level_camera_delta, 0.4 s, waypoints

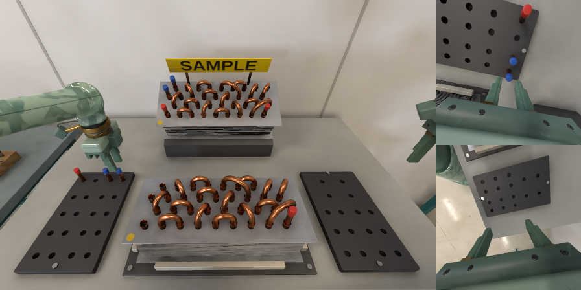R 436 303 271, 0 100 -1, -1 1 100, 70. L -310 428 414, 1 100 0, -1 0 100, 28. Base. Head 0 41. Camera 526, 0 65 76, 100 0 0

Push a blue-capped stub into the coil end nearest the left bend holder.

R500500500 L500531502500500500500
